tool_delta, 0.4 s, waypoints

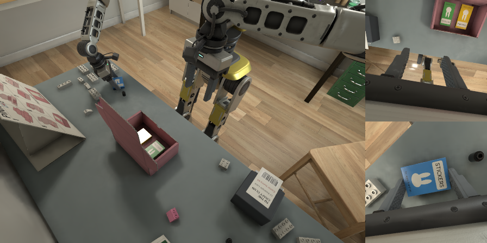R -297 682 773, 35 93 12, 32 0 -95, 79. L 60 371 403, -10 99 -10, -68 0 73, 60. Base. Camera 699, 4 79 62, 100 -5 0

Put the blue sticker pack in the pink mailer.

R525513443498500506497 B500500500
